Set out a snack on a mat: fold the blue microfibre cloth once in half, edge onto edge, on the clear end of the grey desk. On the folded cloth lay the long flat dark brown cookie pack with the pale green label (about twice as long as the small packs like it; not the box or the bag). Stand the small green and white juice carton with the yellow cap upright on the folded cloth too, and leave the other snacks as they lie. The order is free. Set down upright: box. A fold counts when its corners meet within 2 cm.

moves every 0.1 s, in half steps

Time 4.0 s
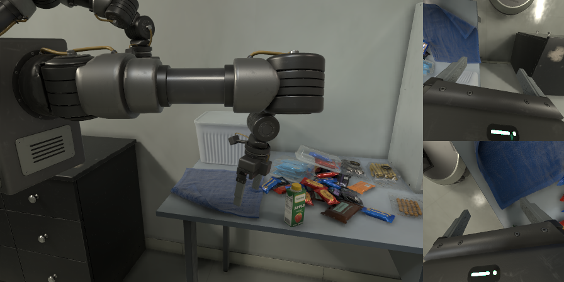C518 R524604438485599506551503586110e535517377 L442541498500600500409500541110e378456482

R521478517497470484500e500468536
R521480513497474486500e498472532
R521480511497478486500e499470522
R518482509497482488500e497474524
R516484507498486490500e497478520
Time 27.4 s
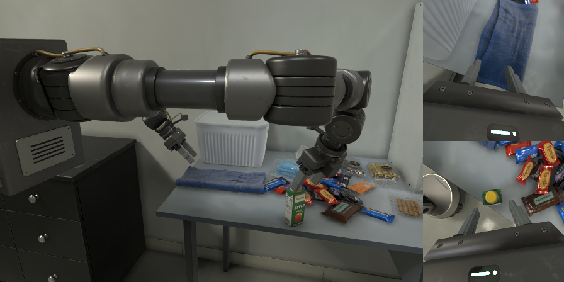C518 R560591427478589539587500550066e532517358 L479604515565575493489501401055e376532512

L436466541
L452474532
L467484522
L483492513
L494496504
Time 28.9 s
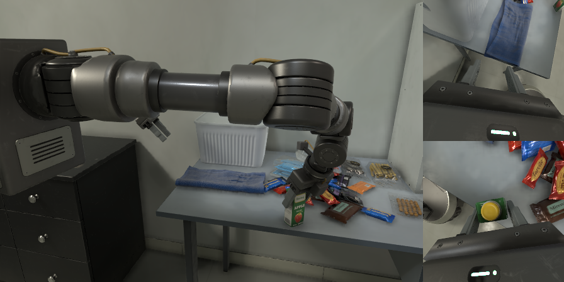C518 R556608433478589540588501547057e532520362 L452584524566575493489501401055e348519527

R494520510500500500497 L430440507
R496510504500500498497 L438450507
R498504500500500498497 L456464504
R500502500500500500497 L470474503
R500500502500500500497 L484488501
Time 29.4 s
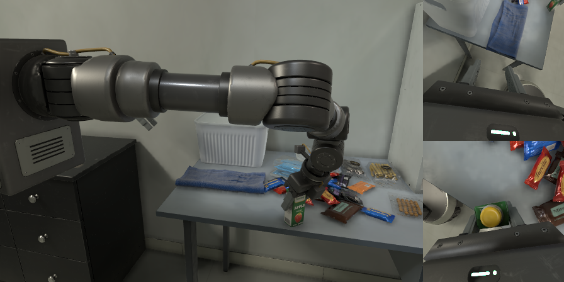C518 R556610434479589540588500547049e533521363 L441574525566575493489501401055e334511529

R500500502500500500497
R500500502500500500497
R500500500502500500497
R500500500500500500497
R500492498500500500497
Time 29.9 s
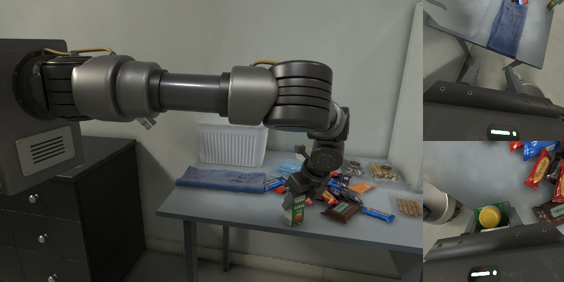C518 R556610434479589540588500547046e533521363 L440574525565575493489500401055e333511530

R500476500500500500497
R500452500502500500497
R498430502500500500497
R487422515500502500497
R466430540500508500497
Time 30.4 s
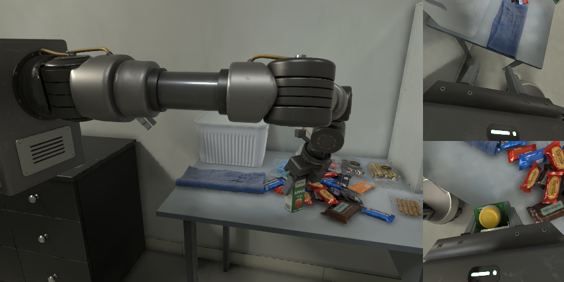C518 R555597436479589540589500546046e532518360 L440574525565575493489500401055e333511530

R445454565500512500497e500484506
R430480582500516500497e503486524
R420496592500518500497
R417504596500520502497
R417504596500518502497
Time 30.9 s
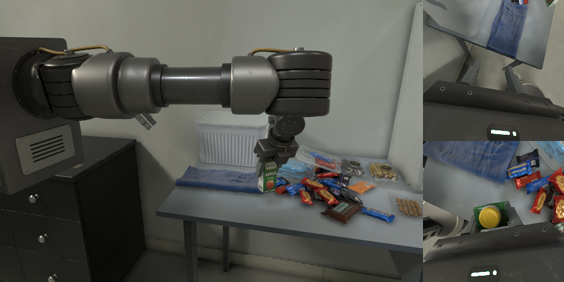C518 R538594456485589543594500533046e533516366 L440574525565575493489500401055e333511530

R418502594500518500497
R418502594500518500497e506492582
R418502594500520500497e504492590
R418502594500518500497e499492598
R418502594500518500497e493494604
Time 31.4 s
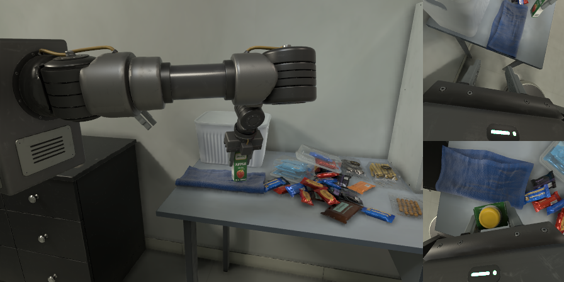C518 R518595478492589544598500519046e535515387 L440574525565575493489500401055e333511530

R418504594502518500497
R420502594500520500497
R418502592500520500497
R418502594500518500497
R420508590500518500497e454502618
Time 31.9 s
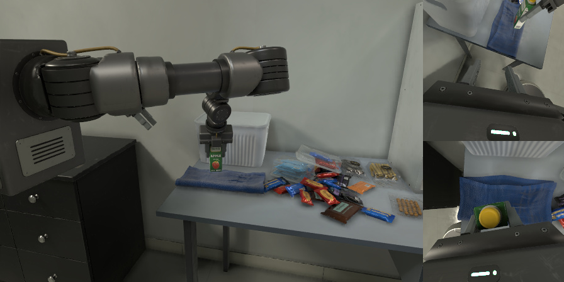C518 R499596501498589545600500503046e529515415 L440574525565575493489500401055e333511530

R428518584502516500497e451506609
R447534561500512500497
R472552531500506500497
R491554510500504500497
R500546498502500500497
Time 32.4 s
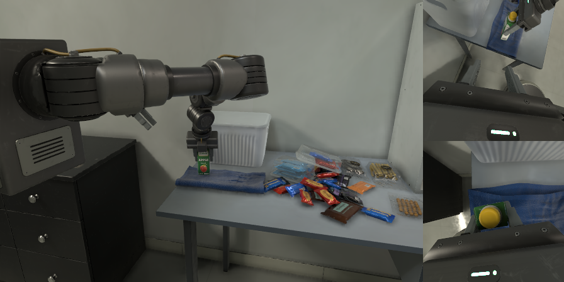C518 R490606511502589545600500496046e521520432 L440574525565575493489500401055e333511530

R502526498502500500497
R502510498502500500497
R500500500500500500497
R500498500500500500497
R500500500500500500497
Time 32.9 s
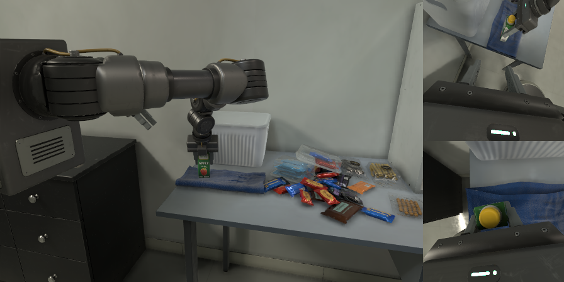C518 R491608511502589545600500496046e521522432 L440574525565575493489500401055e333511530

R500500498500500500536
hold
hold
R500498500
R500494498
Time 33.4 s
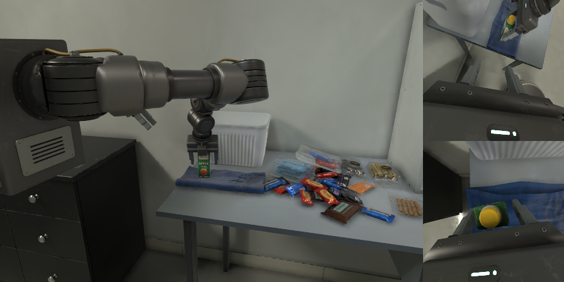C518 R491608511502589545600500496082e521522431 L440574525565575493489500401055e333511530

R500484492
R499470484
R499450474
R500434466e517454473
R516428453498504500500e520448461
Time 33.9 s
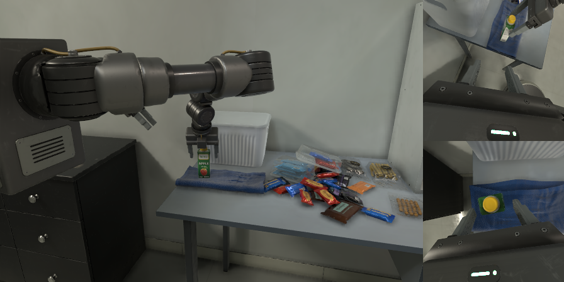C518 R491597506502589546600500496082e523517428 L440574525565575493489500401055e333511530

R535434444496510500510e525452445
R565456435494518502500e531468428
R589474432494522502500
R603494429492524504500
R605500429494524502500
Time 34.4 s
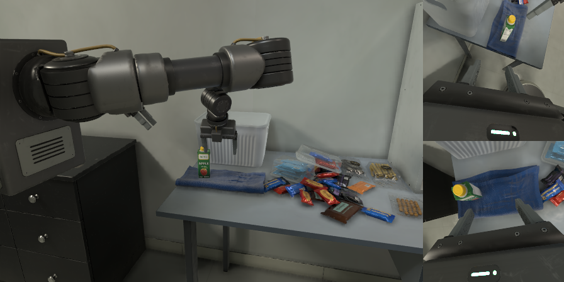C518 R508590490507591541598502481092e530510411 L440574525565575493489500401055e333511530

R605504431494524502500
R603508429494522502500e518502419
R603510431494522502500
R603512431494522502500
R603514431494522502500
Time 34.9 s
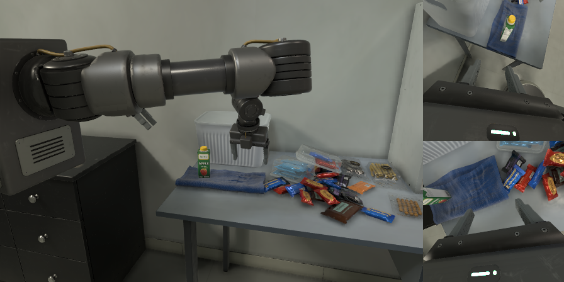C518 R533592474512593535593502463092e534512392 L440574525565575493489500401055e333511530

R601512431494520502500
R603510429494520502500
R601510429494522500500e502504450
R603512429494522500500e500502458
R603512431494522500500e499498470
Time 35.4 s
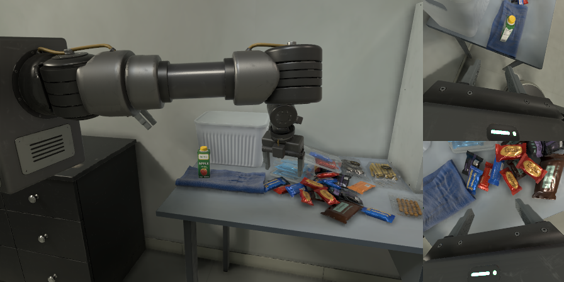C518 R557595457516595529585502448092e535514380 L440574525565575493489500401055e333511530

R603512429494522502500
R601510431494522502500
R601512429494522502500
R599520431494520500500
R581540444494518500500
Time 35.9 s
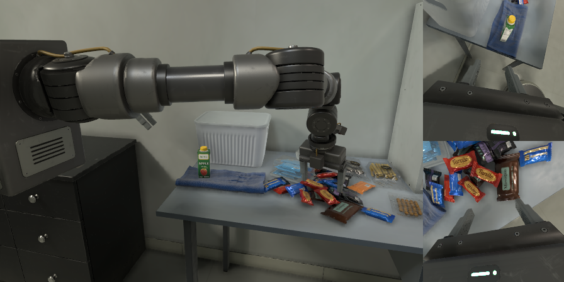C518 R580598440518596522575501434092e535515377 L440574525565575493489500401055e333511530

R562558457496518500500
R539560474496514500500
R521546485498508500500
R508524494
R502508496500502500500
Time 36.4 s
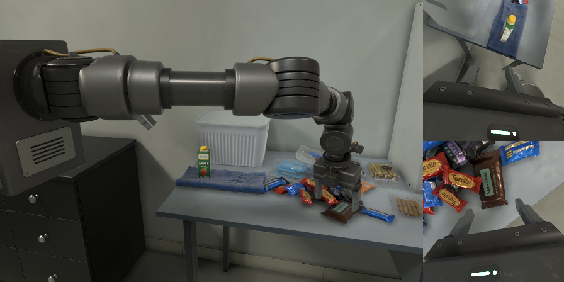C518 R588609435518597518570500428092e535520381 L440574525565575493489500401055e333511530

hold
hold
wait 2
R504508504502502498500
R508520508504502494500
R513536513508504492500
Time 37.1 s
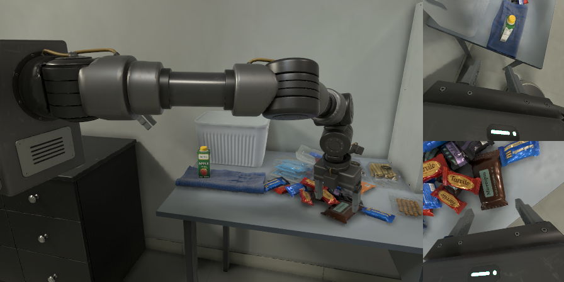C518 R588610436520596519568500427092e535521382 L440574525565575493489500401055e333511530

R517544517508504492500
R519544517508504494500
R517538517506502494477e499518524
R515532513
R511524511502500498460
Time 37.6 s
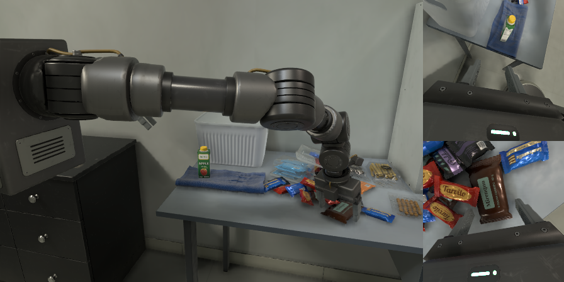C518 R592620440525594523567500426092e534526386 L440574525565575493489500401055e333511530

R506516506500500500460
R502506504500500500460
R500502500
R500502500500500500460
R500504500500500500490
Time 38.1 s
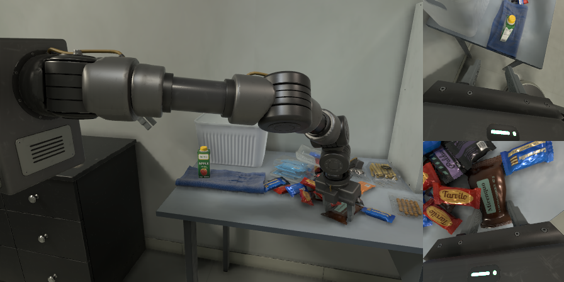C518 R593622440526594523567500425051e534527388 L440574525565575493489500401055e333511530

R500504500500500500490
R500502500500500500490
R500502500500500500490
R502500496500496500490
R504500490500492500503
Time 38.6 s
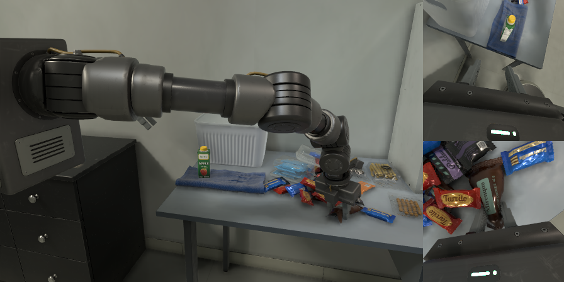C518 R593622440525594523567500426029e534527388 L440574525565575493489500401055e333511530

R507498482500484500500
R511496475500478500500
R511496473500474500500
R509494476500474500500
R507494480500480500500
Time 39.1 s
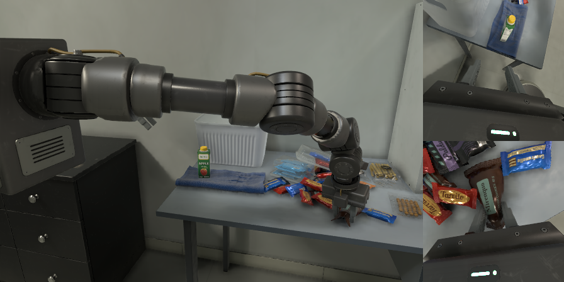C518 R595622435521594527579500438034e534527385 L440574525565575493489500401055e333511530

R505496486500486500500
R502498492
hold
hold
hold
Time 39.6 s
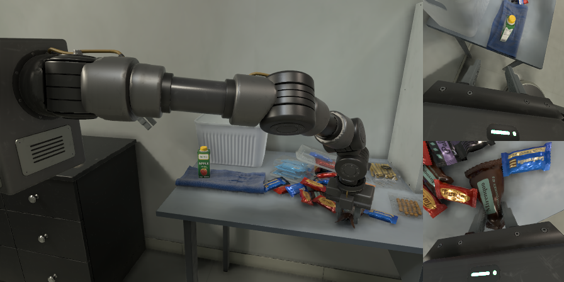C518 R596621433519594528582500443034e534527384 L440574525565575493489500401055e333511530

hold
R502498500498498496500
R502498498496498490500
R506496494489496483500
R506494492485496477500
R508492492483496473500
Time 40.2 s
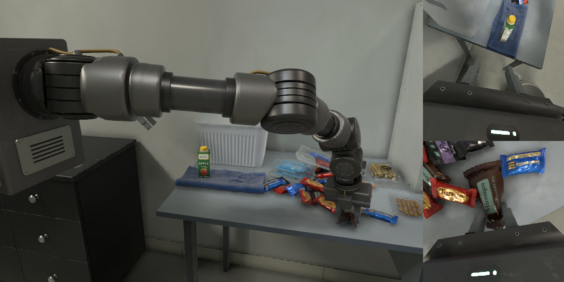C518 R597621432528593523583489446034e534526382 L440574525565575493489500401055e333511530

R508490490480496469500
R507484488483496473500
R503476488485496479500
R497464484494496490500
R493452482500494500500
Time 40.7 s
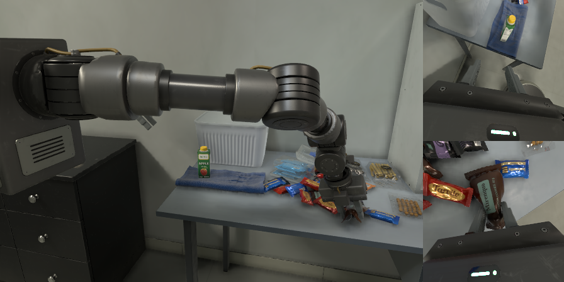C518 R598616430544589513581467451034e535523378 L440574525565575493489500401055e333511530

R489444481507490512500
R487442485509486520500
R487444489513484525500
R488450491513482525500
R490460492511486519500
